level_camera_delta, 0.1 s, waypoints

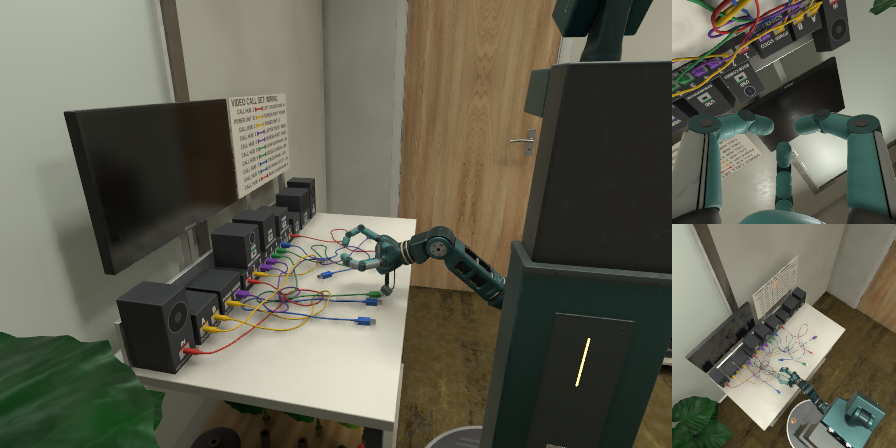R 8 397 862, -99 -10 -4, 10 -82 -57, 28, tips 0 -22 136, 19 11 137, -19 11 137. Base. Camera 535, 0 35 94, 100 1 0

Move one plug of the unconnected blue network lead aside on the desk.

R507505485535487489499t500500500i500500500m500500500 B501500500
